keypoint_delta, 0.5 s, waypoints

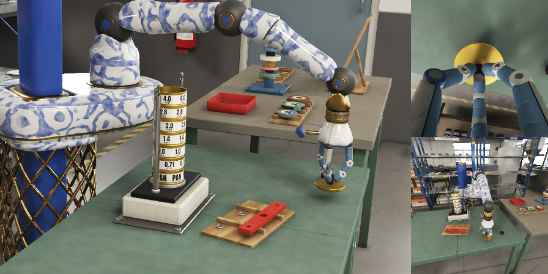R 354 581 1696, -1 100 0, 50 1 87, 10, tips 0 -13 146, 11 6 146, -12 7 147. Base. Camera 1384, 1 28 96, 100 -4 0

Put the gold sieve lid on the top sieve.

R364369462503500510496500491t500512494i484491489m516491489 B500500500
